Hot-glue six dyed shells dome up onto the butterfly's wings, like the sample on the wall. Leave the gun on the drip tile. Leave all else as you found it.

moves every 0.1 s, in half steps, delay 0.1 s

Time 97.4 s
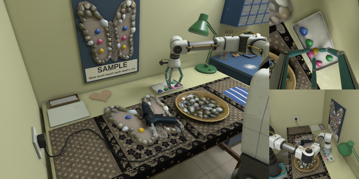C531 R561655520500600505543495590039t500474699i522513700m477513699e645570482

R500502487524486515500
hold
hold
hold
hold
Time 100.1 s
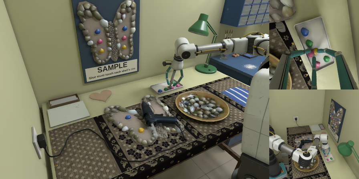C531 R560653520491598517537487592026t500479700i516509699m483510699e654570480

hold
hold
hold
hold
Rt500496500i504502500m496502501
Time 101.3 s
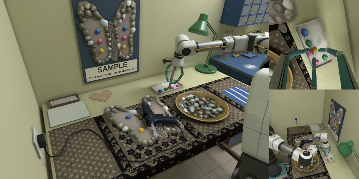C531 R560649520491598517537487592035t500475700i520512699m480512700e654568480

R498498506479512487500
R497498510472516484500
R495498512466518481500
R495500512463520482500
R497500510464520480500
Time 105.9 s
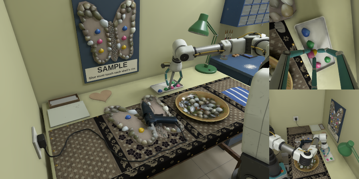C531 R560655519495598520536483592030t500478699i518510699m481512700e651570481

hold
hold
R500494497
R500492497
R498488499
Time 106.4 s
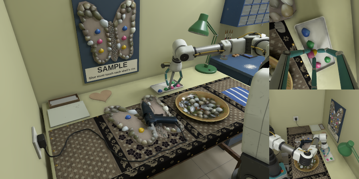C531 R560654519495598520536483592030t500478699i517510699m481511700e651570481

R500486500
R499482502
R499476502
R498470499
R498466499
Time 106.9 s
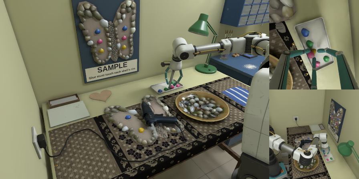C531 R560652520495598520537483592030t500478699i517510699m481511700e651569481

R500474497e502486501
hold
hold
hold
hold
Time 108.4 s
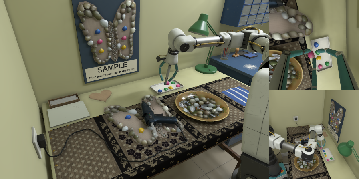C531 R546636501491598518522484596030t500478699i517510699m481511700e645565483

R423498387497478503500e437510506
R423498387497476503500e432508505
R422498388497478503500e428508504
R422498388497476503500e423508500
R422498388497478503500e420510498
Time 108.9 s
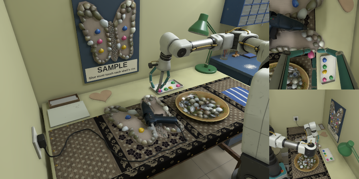C531 R530636479486598515507486599030t500478699i517510699m481511700e632566484

R422498388497478503500e416510494
R423498387497478503500e413510491
R423498387497478503500e411510487
R422500388499476504500e409512483
R422504388498476506500e410514478
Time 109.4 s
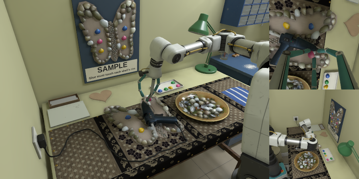C531 R514636457483598511492487599030t500478699i517510699m481511700e613568483

R427514395498476506500
R433522403497478503500
R443530416497482503500
R452532430499484502500
R463528447500488503500
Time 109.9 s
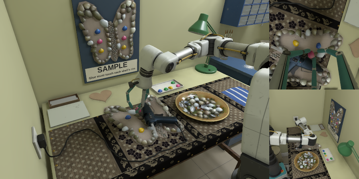C531 R500640437479598507478488597030t500478699i517510699m481511700e596571478

R476522461500490503500
R485512477
R492506488
hold
hold
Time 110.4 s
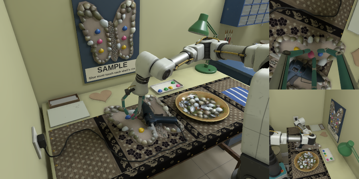C531 R496644431478597506473488595030t500478699i517510699m481511700e590575475

hold
hold
R500512497
R500526497498498499500e501508498
R500540497
R498542499
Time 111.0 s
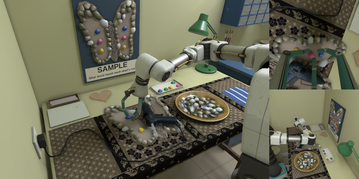C531 R495647431478597505472489595030t500478699i517510699m481511700e590576475

R500538497
R498528499
R500522497
R500516497
R501510498
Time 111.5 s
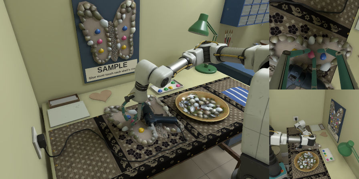C531 R495654431478597505472489595030t500478699i517510699m481511700e590579474

hold
hold
hold
hold
R500498497
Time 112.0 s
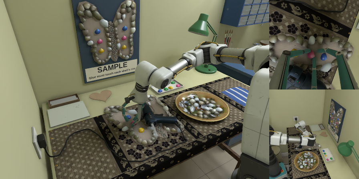C531 R495655431478597505472489595028t500479699i517510699m482510699e590580474

Rt500499500i501501500m499501500
Rt500498500m498502500
Rt500496501i503502501m496503501
Rt500495501i505503501m494504501
Rt500496500
hold
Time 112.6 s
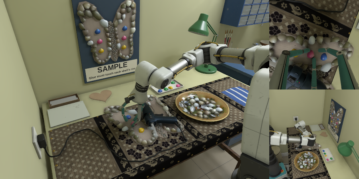C531 R495655431478597505472489595038t500474700i522513699m478513700e590580474

Rt500499500
hold
R500494497
R500486497i501500500
R500472497
R500454497
R500452497
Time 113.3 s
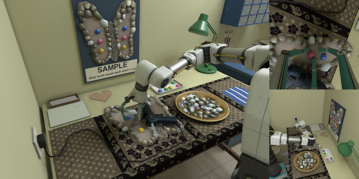C531 R495653431478597505472489595042t500473700i523513700m476514700e590579474

hold
hold
hold
R498496499
hold
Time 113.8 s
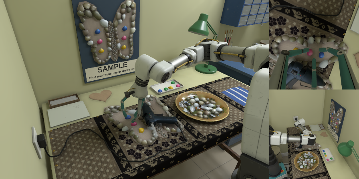C531 R495647431478597505472489595042t500473700i524513700m476514700e590576474

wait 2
R505478497501498498500t500495500i505503500m496503500
R511458496500496497500t500489500i509506500m491505500e503470508
R521430497501490496500t500485500i513508500m487507500
R532416496501484493500t500484500i514508500m486508500
R541428495502474489500t500484500i515508500m485509500
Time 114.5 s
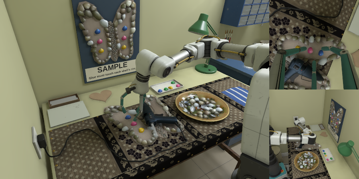C531 R497641431479598504469489594069t500458700i535520700m465520700e590573475

R548452494500464484500t500484500i515508500m485509500
R549476495500458482500t500486500i513508500m487508500
R552490495501454480500
R558498494501454480500
R563502494503454481500
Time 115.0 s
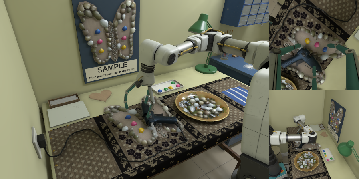C531 R508633430489599501445493583114t500436700i555532700m445532700e593565477

R575506493502460483500e532488512
R582508491502466486500
R576508491501474490500
R562508492499482492500
R538506496
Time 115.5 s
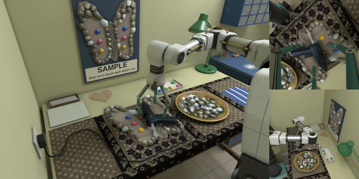C531 R523635429498600500425498566115t500436700i555532700m445532700e599563480

hold
R505500497
hold
hold
R500512494504498501500
R501528493510494503500
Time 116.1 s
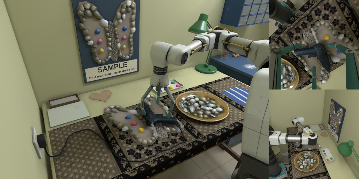C531 R526636429500600500423500564115t500436700i555532700m445532700e601564480

R503544490513492503500
R503552490515490505500
R504554493
R502552494
R501546496
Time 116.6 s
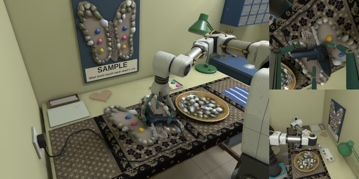C531 R527646428498600508420493560115t500436700i555532700m445532700e600569479

R500538497
R500524497
R500512497
hold
hold
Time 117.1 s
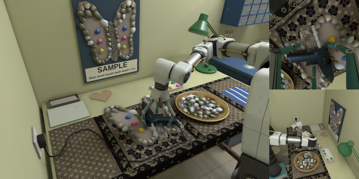C531 R527651428498600508420493560115t500436700i555532700m445532700e600573479

hold
Rt500502500i498499500m501499500
Rt500504500i496498500m503498500
Rt500504500i496498500
Rt500504500i496498500m503498500
Rt500504500i496497500m503498500
Rt500504500i496497500m503498500
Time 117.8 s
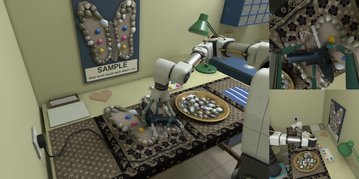C531 R527651428497600508420493560105t500442700i550530700m448530700e600573479

Rt500505500i496497500m503498500
Rt500505500i496498500m503498500
Rt500505500i496498500m504498500
Rt500505500i496498500
Rt500505500i496498500m504498500
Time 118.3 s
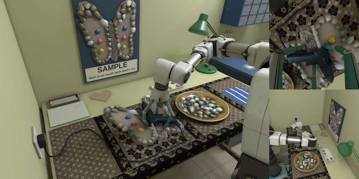C531 R527651428497600508420493560091t500450700i545526700m453527700e600573479

Rt500505500i501500500
Rt500505500i502501500m499500500
Rt500505500
Rt500505500
Rt500505500
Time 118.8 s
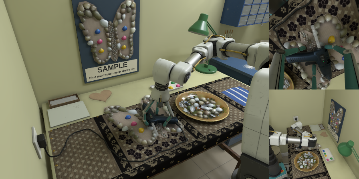C531 R527651428497600508420493560086t500458700i545526700m453527700e600573479

Rt500505500
Rt500505500
Rt500506500
Rt500506500
Rt500506500
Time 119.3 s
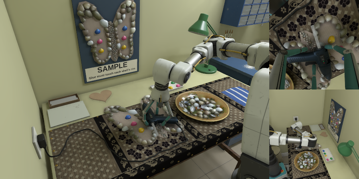C531 R527651428497600508420493560080t500467700i545526700m453527700e600573479

Rt500506500
Rt500506500
Rt500506500
Rt500506500
Rt500506500
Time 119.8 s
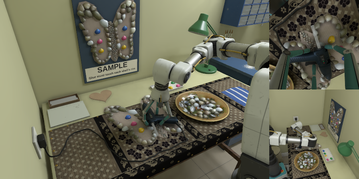C531 R527651428497600508420493560073t500477700i545526700m453527700e600573479

Rt500502500i499499500m501500500
Rt500504498i493496499m507496499
Rt500508497i487493499m513492499
Rt500509497i488493499m514491499
Rt500507498i490495499
Ri491497499
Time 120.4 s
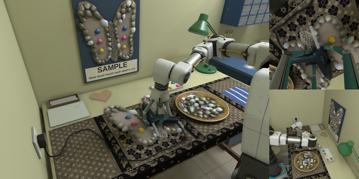C531 R527651428497600508420493560064t500483698i540522699m455526700e600573479

hold
hold
R501482498
R501464498e502474504
R498444499
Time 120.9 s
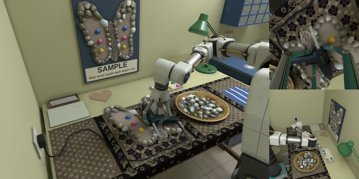C531 R527651428498600508420493560063t500483698i540522699m455525700e600573479

R498432499
R500426497
R500426497
R501434498
R500448497
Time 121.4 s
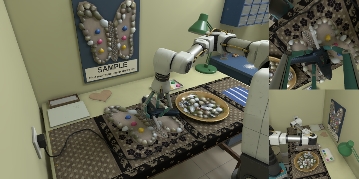C531 R527638428497600508420493560063t500483698i540522699m455525700e600564480

R500466497t500504499i491498499m513494498
hold
hold
hold
hold
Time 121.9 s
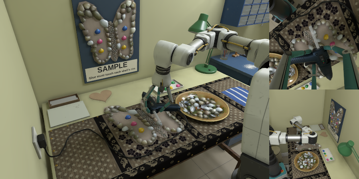C531 R527632428498600508420493560063t500483698i539523699m456525700e599561480

B501501500
B504507501
B511520502
R495498496503500500500 B518534503
B524544504
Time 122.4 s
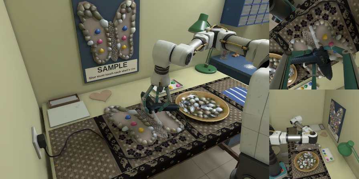C531 R524632428497600507420493560063t500483698i539523699m456525700e595561479

Ri492496499m511494499 B528550505
B528550505
B525544504
B520534503
B514522502
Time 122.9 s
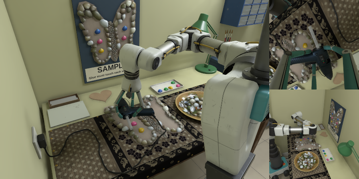C531 R492633418498600509419493558063t500483698i539522699m456525700e564561471

hold
hold
hold
hold
hold
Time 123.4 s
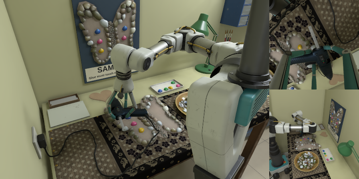C531 R488632418497600508419493558063t500483698i539522699m456525700e560561471

hold
hold
hold
hold
hold
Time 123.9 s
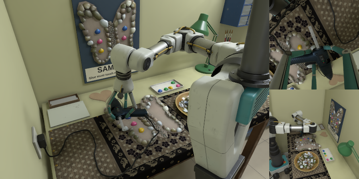C531 R487633417497600508419493558063t500483698i539522699m456525700e558561470

R516488500496498499500
R531480503490496494500i492497499m511493499
R552468507482492490500
R567458510476490488500
R582450515471486485500
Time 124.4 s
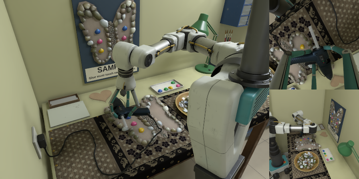C531 R491630418500600504418497557063t500483699i539522699m456525700e563561472

R595444518467484483500
R602440519464484480500
R603440518463482479500
R589446516461482477500
R570458513460480479500
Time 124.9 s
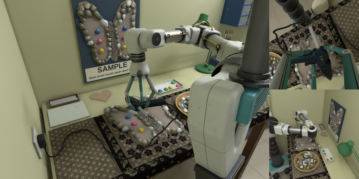C531 R510620420512598482413519546063t500483699i539523699m456524700e582557476

R536476507460480479500
R507492504460480479500
R483504498462478480500
R471512496463480482500
R468514494468482485500
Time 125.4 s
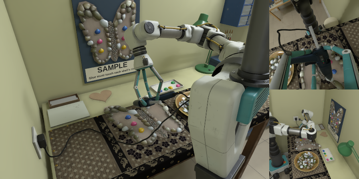C531 R519615421529586459413541525063t500483699i539523699m455524700e585560476

R473514495472484487500i493496499
R477510496479488490500e456518493
R484506497485490493500
R490502497
hold
